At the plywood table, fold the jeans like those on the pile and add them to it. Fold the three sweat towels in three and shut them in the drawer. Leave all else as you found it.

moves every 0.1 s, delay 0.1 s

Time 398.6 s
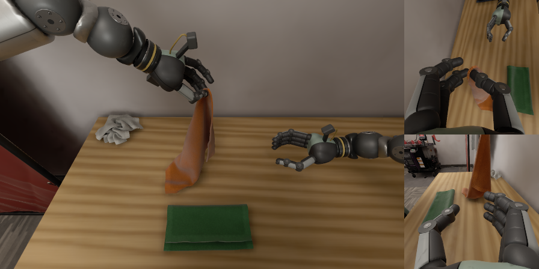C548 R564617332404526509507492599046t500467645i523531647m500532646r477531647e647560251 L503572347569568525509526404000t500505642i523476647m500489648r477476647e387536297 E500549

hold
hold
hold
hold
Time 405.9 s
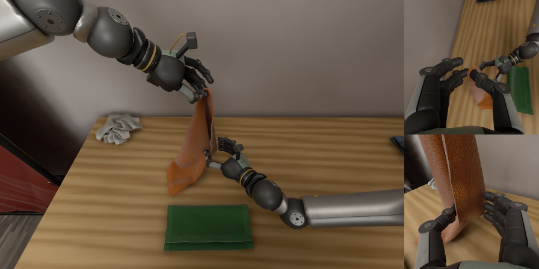C548 R515633346445522581583500556045t500468645i523530647m500531646r477531647e626592280 L503572347569568525509526404000t500505642i523476647m500489648r477476647e387536297 E500549

R507499500
R507499500
R507499500
hold
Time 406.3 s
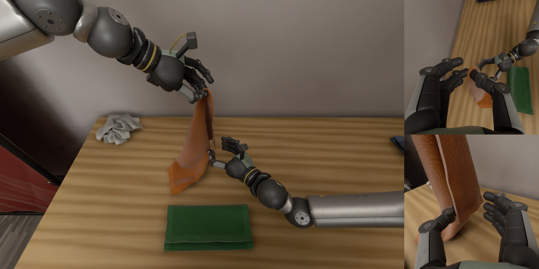C548 R518633346445522581583500556045t500468645i523530647m500531646r477531647e628590279 L503572347569568525509526404000t500505642i523476647m500489648r477476647e387536296 E500549

R501499499
hold
hold
hold
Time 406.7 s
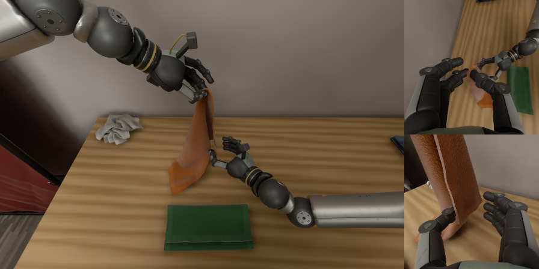C548 R519633346445522581583500556045t500468645i523530647m500531646r477531647e629589278 L503572347569568525509526404000t500505642i523476647m500489648r477476647e387536297 E500549

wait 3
R499499500t500504500i500497500m500497500r500496500
R498499501t500505500i500495500m500495500r500495500
R497499501t500505500i500495500r500495500
Rt500505500i500495500m500495500r500495500
R498499500t500505500i500495500m500495500r500495500
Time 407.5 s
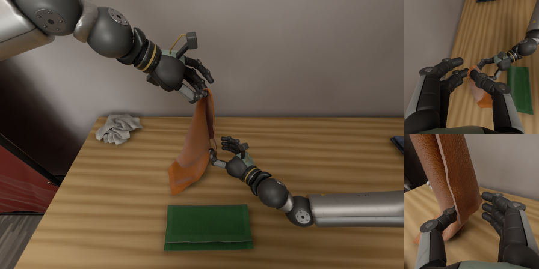C548 R518633347445522581583500556037t500472645i523527647m500527646r477527647e628590278 L503572347569568525509526404000t500505642i523476647m500489648r477476647e387536297 E500549

R497500501t500505500i500495500m500495500r500495500
R497500501t500505500i500495500m500495500r500495500
R498499501t500505500i500495500m500495500r500495500
Rt500505500i500495500m500495500r500495500
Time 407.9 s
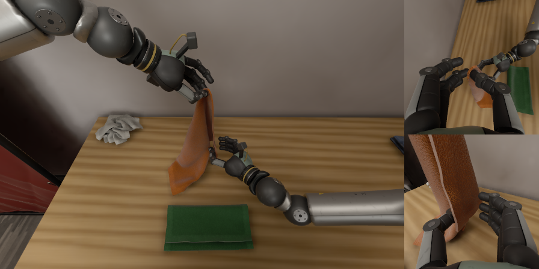C548 R517633347445522581583500556027t500477645i523521647m500521646r477521647e627590279 L503572347569568525509526404000t500505642i523476647m500489648r477476647e387536297 E500549

R500499499t500505500i500495500m500495500r500495500
Rt500505500i500495500m500495500r500495500
Rt500505500i500495500m500495500r500495500
Rt500505500i500495500m500495500r500495500
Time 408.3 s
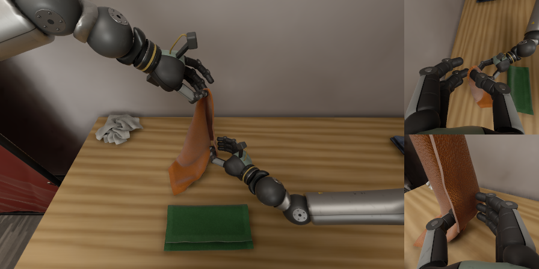C548 R517633348445522581583500556016t500482645i523515647m500516646r477516647e627590279 L503572347569568525509526404000t500505642i523476647m500489648r477476647e387536297 E500549

Rt500505500i500495500m500495500r500495500
Rt500505500i500495500m500495500r500495500
Rt500505500i500495500m500495500r500495500
Rt500505500i500495500m500495500r500495500
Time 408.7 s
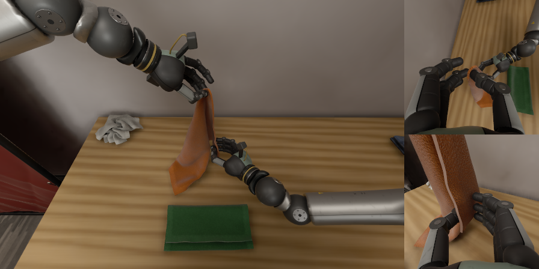C548 R517633348445522581583500556005t500487645i523510647m500510647r477510647e627590279 L503572347569568525509526404000t500505642i523476647m500489648r477476647e387536297 E500549

Rt500505500i500495500m500494500r500494500
Rt500506500i500495500r500494500
Rt500503499i500494500m500495499r500494500
Rt500512495i500495498m500492497r500496498
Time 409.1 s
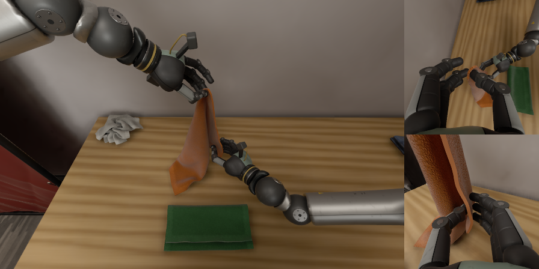C548 R517633348445522581583500556002t500489647i523504647m500509648r477504647e627590279 L503572347569568525509526404000t500505642i523476647m500489648r477476647e387536297 E500549

Rt500520490i500492496m500487494r500492496
Rt500526486i500490494m500483492r500490494
hold
hold
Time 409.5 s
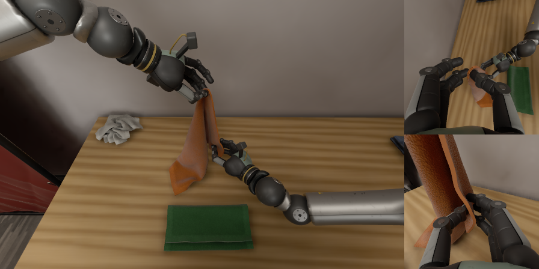C548 R517633348445522581583500556001t500492646i523498645m500510648r477496644e627590279 L503572347569568525509526404000t500505642i523476647m500489648r477476647e387536297 E500549

Rt500522487
Ri500496498
hold
hold
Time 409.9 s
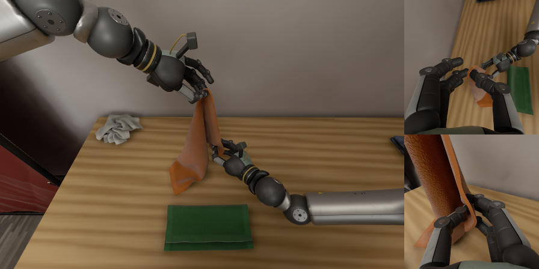C548 R517633348445522581583500556000t500493646i523496643m500511649r477492641e627590279 L503572347569568525509526404000t500505642i523476647m500489648r477476647e387536297 E500549

hold
hold
hold
hold
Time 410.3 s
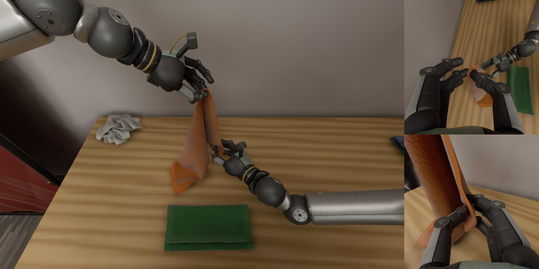C548 R517633348445522581583500556000t500493645i523496643m500511649r477492641e627590279 L504572347569568525509526404000t500505642i523476647m500489648r477476647e387536297 E500549

hold
hold
hold
hold
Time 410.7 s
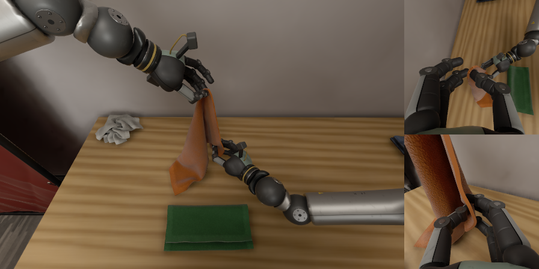C548 R517633348445522581583500556000t500493645i523496643m500511649r477491641e627590279 L504572347569568525509526404000t500505642i523476647m500489648r477476647e387536297 E500549

R504491501500498498500 L497494501
R509482503500496496500e513475498 L494489504501499500500
R514472506501494493500e520462494 L492484507
R517465508501492491500e523456488 L490481509502499500500
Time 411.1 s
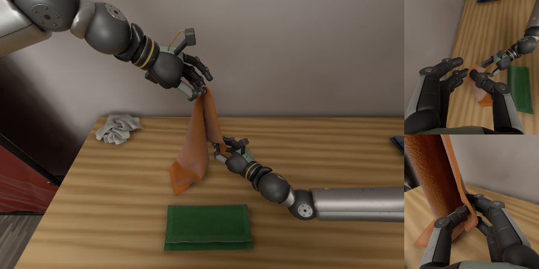C548 R519629348444523579581498558000t500493645i523495643m500511649r477491641e630585279 L502570348569568526510526404000t500505642i523476647m500489648r477476647e387536296 E500549

R518460509500491491500r500500501 L489480510502499501500
R518459509500491491500 L488480511502498501500
R517460509500491491500 L489481510
R516461510499491490500m500480492 L489483510502499501500
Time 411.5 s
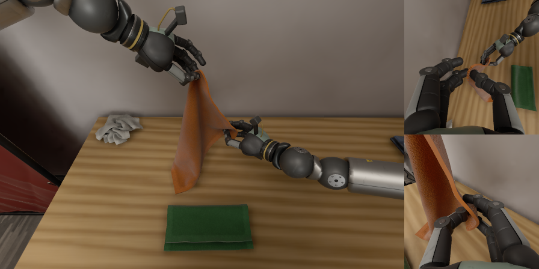C548 R527613353438530573572486568000t500494645i523493642m500512649r477492642e639567272 L498562353568567529512529405000t500505642i523476647m500489648r477476647e387532295 E500549

R516460511499491490500 L489484510
R515460511500492491500 L489486510502499501500
R513460511500492491500e500477500 L489487511e501497500
R511459511500491490500e497476505 L489488510502499500500e500495498
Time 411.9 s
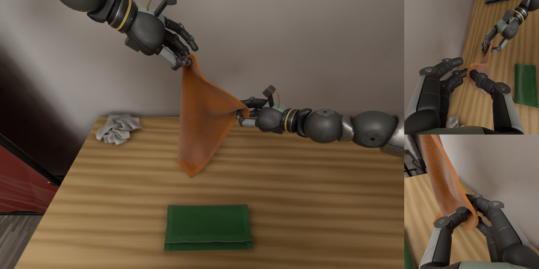C548 R534596358434539564561477576000t500494645i523493642m500512649r477492642e643556267 L493555358567567531512531406000t500505642i523476647m500489648r477476647e387529294 E500549

R508459511500491490500e494477510 L488490510503499501500
R507458512500491490500 L487491511503498501500
R505457512500491490500 L488493511502499501500
R502458512500491490500 L488494511502499501500
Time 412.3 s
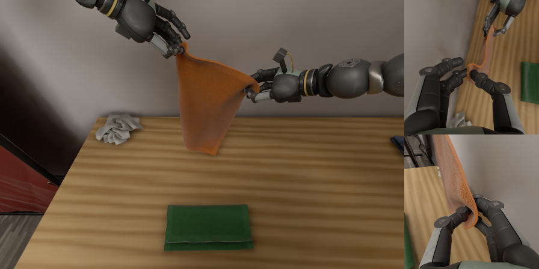C548 R538578363432549555546469583000t500494645i523493642m500512649r477492642e641546269 L488551363566567535514535407000t500505642i523476647m500489648r477476647e386527292 E500549

R499458513501491489500 L488494512503499501500
R497458513501490489500 L487495512503499500500
R496461512500491490500e476467522 L487496510502499500500
R495469509500493491500e477469517 L489498508502499501500
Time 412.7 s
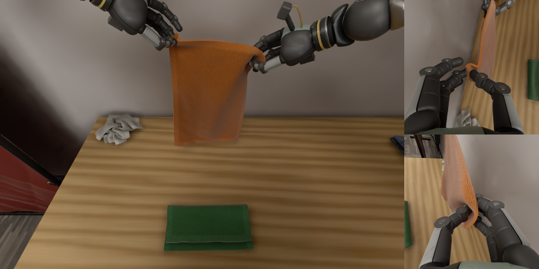C548 R538559369433559546528462588000t500495645i523494643m500512649r477492642e634534278 L483549369565566538514538409000t500505642i523476647m500489648r477476647e386527292 E500549

R497475507501495493500 L492498506
R499483504500496496500 L494499504501499500500
R500491501
hold
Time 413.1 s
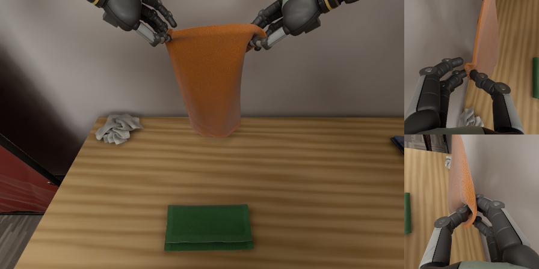C548 R537549372436566540516460590000t500495644i523496644m500512649r477492642e626523284 L479548372564566540515540409000t500505642i523476647m500489648r477476647e386527292 E500549

R501499499501500500500
hold
hold
hold
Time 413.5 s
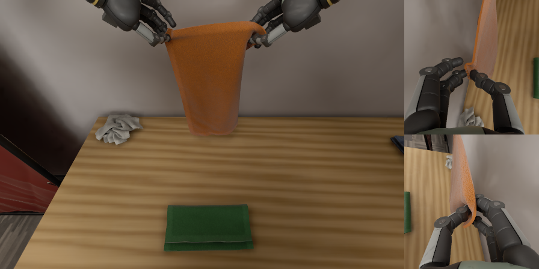C548 R536548373436566540515460590000t500495644i523496644m500512649r477492642e625523284 L479548373564566540515540410000t500505642i523476647m500489648r477476647e386527291 E500549

hold
hold
hold
hold
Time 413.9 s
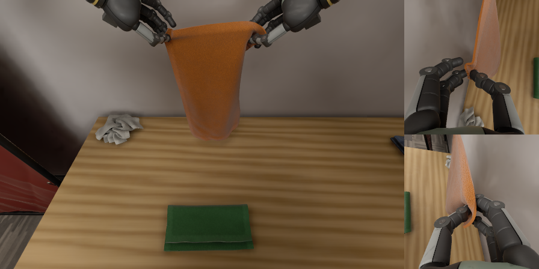C548 R536548373436566540515460590000t500495644i523496644m500512649r477492642e625523284 L479548373564566540515540410000t500505642i523476647m500489648r477476647e386527291 E500549

hold
hold
hold
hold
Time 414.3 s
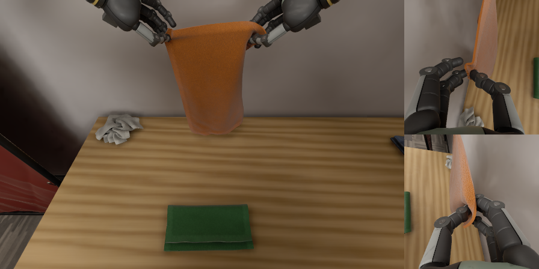C548 R536548373436566540515460590000t500495644i523496644m500512649r477492642e625523284 L479548373564566540515540410000t500505642i523476647m500489648r477476647e386527291 E500549

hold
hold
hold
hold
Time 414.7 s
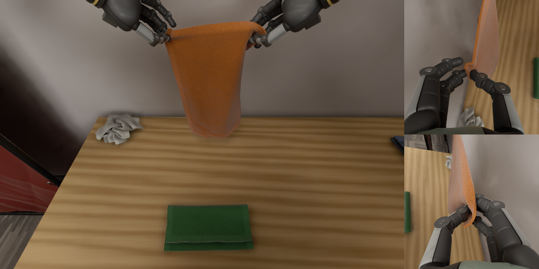C548 R536548373436566540515460590000t500495644i523496644m500512649r477492642e625523284 L479548373564566540515540410000t500505642i523476647m500489648r477476647e386527291 E500549

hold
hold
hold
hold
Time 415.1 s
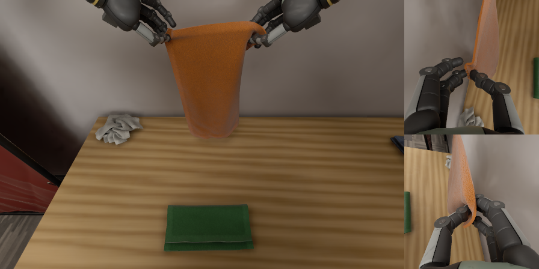C548 R536548373436566540515460590000t500495644i523496644m500512649r477492642e625523284 L479548373564566540515540410000t500505642i523476647m500489648r477476647e386527291 E500549

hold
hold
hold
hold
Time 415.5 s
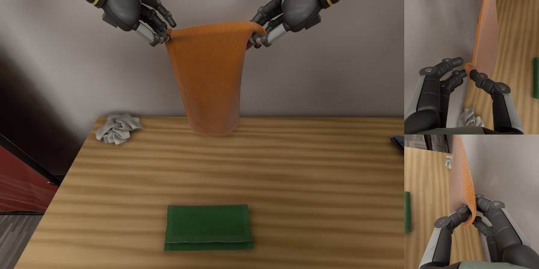C548 R536548373436566540515460590000t500495644i523496644m500512649r477492642e625523284 L479548373564566540515540410000t500505642i523476647m500489648r477476647e386527291 E500549

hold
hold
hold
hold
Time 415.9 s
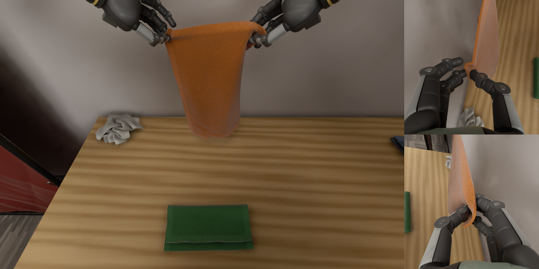C548 R536548373436566540515460590000t500495644i523496644m500512649r477492642e625523284 L479548373564566540515540410000t500505642i523476647m500489648r477476647e386527291 E500549

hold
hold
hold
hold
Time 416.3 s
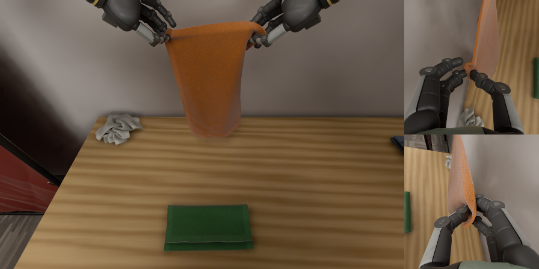C548 R536548373436566540515460590000t500495644i523496644m500512649r477492642e625523284 L479548373564566540515540410000t500505642i523476647m500489648r477476647e386527291 E500549

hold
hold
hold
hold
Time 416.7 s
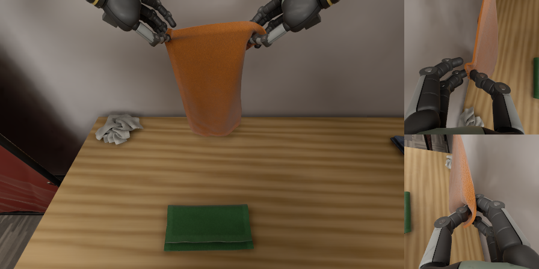C548 R536548373436566540515460590000t500495644i523496644m500512649r477492642e625523284 L479548373564566540515540410000t500505642i523476647m500489648r477476647e386527291 E500549

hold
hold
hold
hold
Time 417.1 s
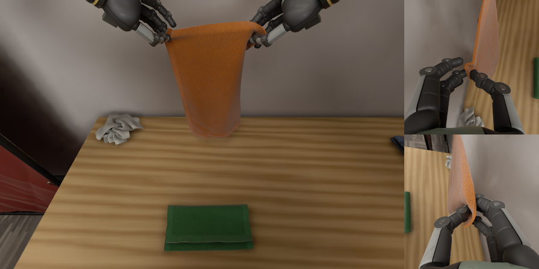C548 R536548373436566540515460590000t500495644i523496644m500512649r477492642e625523284 L479548373564566540515540410000t500505642i523476647m500489648r477476647e386527291 E500549

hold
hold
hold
R501504506 L499503506
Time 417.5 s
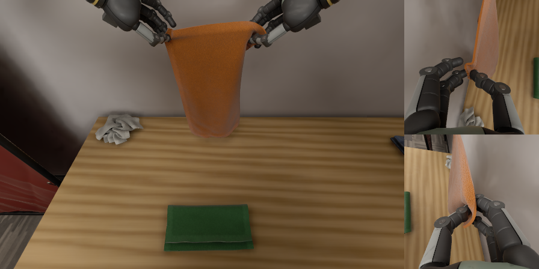C548 R536548373436566540515460590000t500495644i523496644m500512649r477492642e625523284 L479548373564566540515540410000t500505642i523476647m500489648r477476647e386527291 E500549

R501508514501500500500 L500507514501499501500
R500514524 L500513524
R499517530502501501500 L500517530502499500500e512504513
R500521532503501501500 L500521532502499500500e511506512
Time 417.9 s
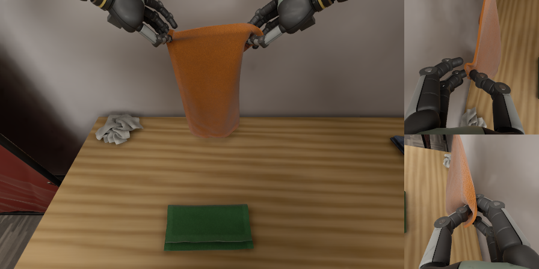C548 R536551379437566541515459590000t500495644i523496644m500512649r477492642e623524288 L479551379563566541515541410000t500505642i523476647m500489648r477476647e389528295 E500549

R500523528 L500523527503498500500
R500528517502501501500 L500528516
R500534504e503516504 L500532504
R500535490 L500534490
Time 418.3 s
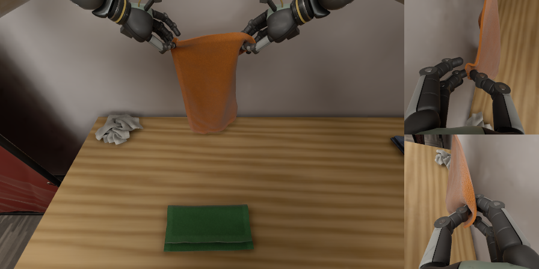C548 R536562390437564543516457589000t500495644i523496644m500512649r477492642e619528293 L479562390563565544517543412000t500505642i523476647m500489648r477476647e392532298 E500549

R500533480500500500500 L499533480500500500500
R501529474499499499500 L499528475499500501500
R500526472498499499500 L500526472497501502500
R500525471497499499500 L500524471497501502500e490507492
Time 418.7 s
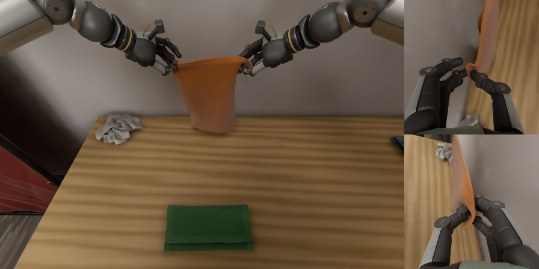C548 R536576384437565543516457589000t500495644i523496644m500512649r477492642e625535290 L479576384562565543517543411000t500505642i523476647m500489648r477476647e386540296 E500549

R500525469496499498500 L499525470497501501500e490507491
R500523469497499498500 L499523469497501501500e490508491
R500523469497499499500 L499523469497501502500e491508492
R500524469496499499500 L499524469497501502500
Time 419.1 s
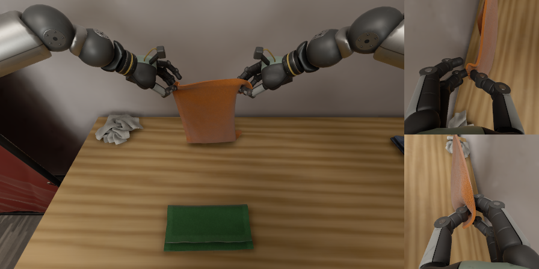C548 R536588371438568539514461591000t500495644i523496644m500512649r477492642e630539285 L480587371561569539514539409000t500505642i523476647m500489648r477476647e381543291 E500549

R501523469497499498500 L500524470496501501500
R500523470497499498500e508506491 L500523470496501501500
R500524469497499499500e506506491 L499524469497500502500
R500522469497499499500e506506491 L499522469497500502500
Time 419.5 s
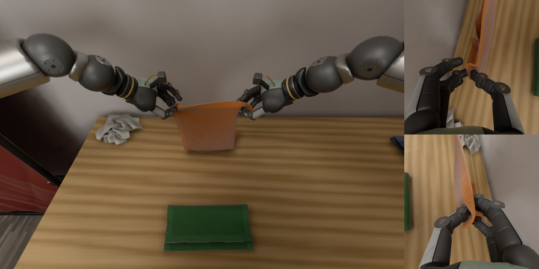C548 R536599358440572535512465593000t500495644i523496644m500512649r477492642e634543281 L480599358560572535513535407000t500505642i523476647m500489648r477476647e377547287 E500549

R500522468496499499500 L500522469496501502500
R500522468495498499500 L500522469496502502500
R501522468494498498500 L499522468495502502500
R500521469494498498500 L499521468494502501500
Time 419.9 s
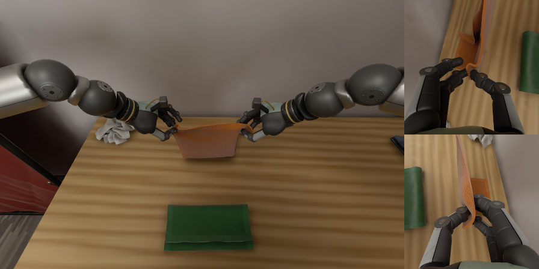C548 R536609345440574530510470595000t500495644i523496644m500512649r477492642e638546276 L480609345558575531511530405000t500505642i523476647m500489648r477476647e374551284 E500549

R500520468494498499500 L499521468493502501500e496504495
R500520467494498499500e503505494 L500521468494502501500e498503497
R500520468494498499500 L500520468494502502500
R500520469494498499500 L499521468494502502500
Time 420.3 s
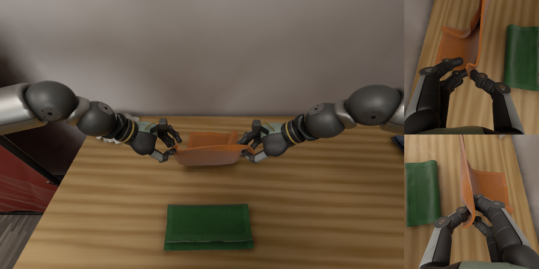C548 R536618331442578522507479597000t500495644i523496644m500512649r477492642e639549273 L480618331558579522507522403000t500505642i523476647m500489648r477476647e372553281 E500549

R501521468494498498500 L499522469494502501500
R500518471495498499500 L500518472495501501500
R500515476495498499500 L499514477495501501500
R501511482496498499500 L499511482496501501500
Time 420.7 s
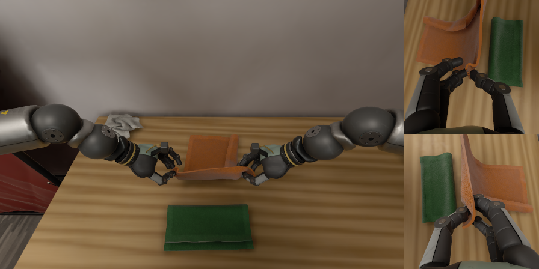C548 R536628318443581514504486599000t500495644i523496644m500512649r477492642e641552271 L480627318557581514505513401000t500505642i523476647m500489648r477476647e371557280 E500549

R500507487 L500508487498501501500
R500504492499500500500 L500504492
hold
hold
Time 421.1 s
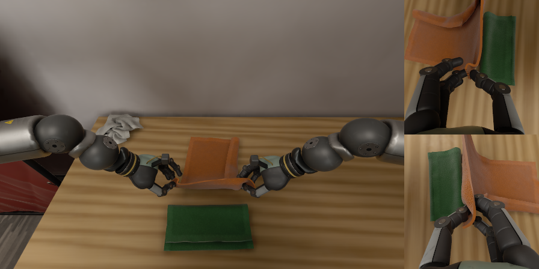C548 R536632312443582510503490599000t500495644i523496644m500512649r477492642e641553271 L480631312556582510503510401000t500505642i523476647m500489648r477476647e371558280 E500549

hold
hold
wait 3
R500492506501500498500 L499493506501500499500
R500485514502500495500 L500485513502500498500
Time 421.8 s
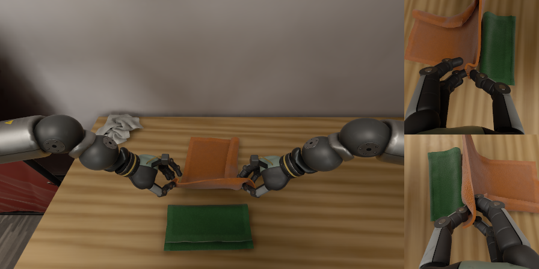C548 R536632312444582510503490599000t500495644i523496644m500512649r477492642e641553271 L480631312556582510503510401000t500505642i523476647m500489648r477476647e370558280 E500549

R500478522503501493500e488480520 L500476521503499497500
R499472528504501491500 L499470527504499497500
R499469530504502490500 L499468529504499496500
R499469530504502489500 L500468529504499496500
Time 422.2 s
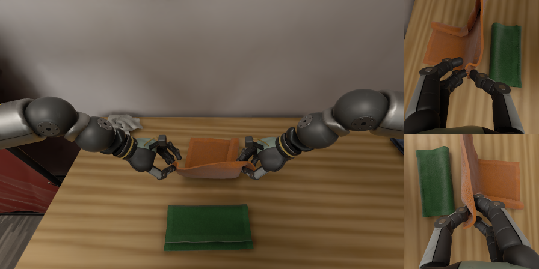C548 R536622323454587515503485599000t500495644i523495643m500512649r477492642e636546279 L480621323560579515505515401000t500505642i523476647m500489648r477476647e370555279 E500549

R499469530505502489500 L500468529504499496500e502490503
R499469530505502490500 L500467529505499496500e503488503
R499468530504502491500 L500467528505499496500
R499467529504501492500e475472515 L501466528504499497500
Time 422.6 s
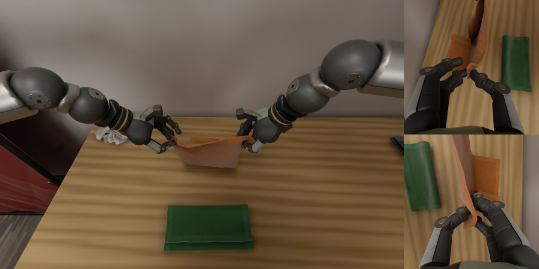C548 R536608337468592522503478597000t500495644i523495643m500512649r477492642e627535289 L480606336564574520507521402000t500504642i523476647m500489648r477476647e371551280 E500549

R499468527505501493500e479474510 L501466527504498497500
R500467526505501495500e482479507 L500465527504498497500
R500466525504501497500t500519489e484482505 L500465526504499498500
R500465525505501497500 L501464526505499498500
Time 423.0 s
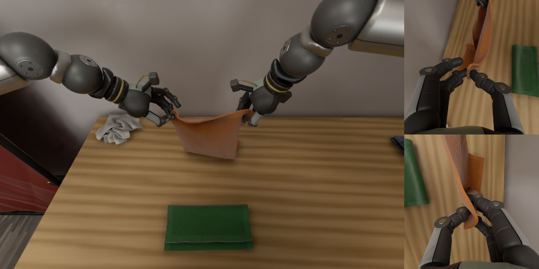C548 R535594350477593528502472596000t500495644i523494643m500513649r477492642e618524293 L480591349567570526511526404000t500504642i523476647m500489648r477476647e373546282 E500549

R500466524505501496500 L501465526505499497500
R500466524504501496500e480480504 L500464526504499497500
R499467524504501497500e479473499 L500465525504498498500
R500466525505501497500e478474498 L500465525504498498500
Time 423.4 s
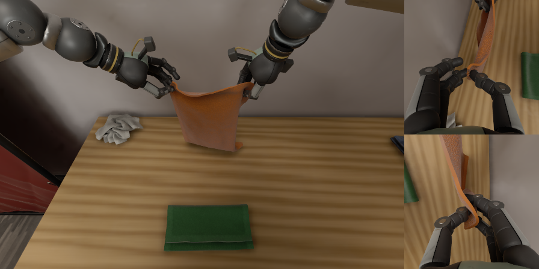C548 R535579361482592534502466594000t500495644i523494642m500513649r477492642e610515294 L480576361569566531513531406000t500504642i523476647m500489648r477476647e376542286 E500549

R501464524505501497500e479481501 L501464525504499497500
R500465524504501499500e480486502 L501465525504499497500
R500469521504501500500e482486500 L501469522504499497500
R500474517e483484497 L501474517503499497500
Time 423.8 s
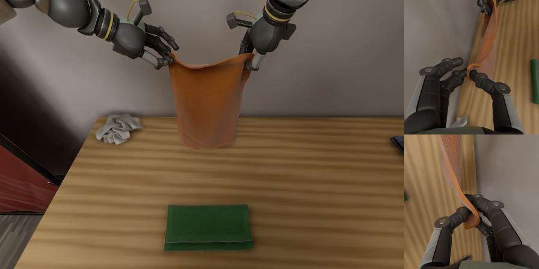C548 R535564372485590540503460592000t500496644i523493642m500513649r477492642e602506294 L480561373571561536516536408000t500504642i523476647m500489648r477476647e381536290 E500549

R500479512503500500500e486487498 L500479512502499498500
R501484508e491493499 L500485508502500498500
R501492504 L501492504
hold
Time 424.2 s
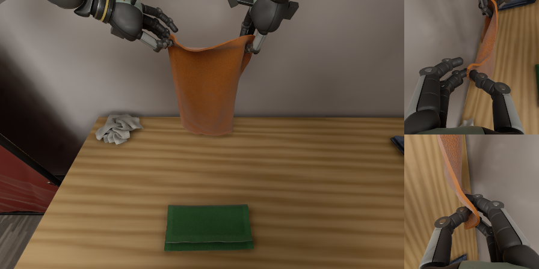C548 R535556378485589543503457590000t500496644i523493642m500513649r477492642e596500292 L480553378573557538517538409000t500504642i523476647m500489648r477476647e384534292 E500549

hold
hold
hold
L500499498
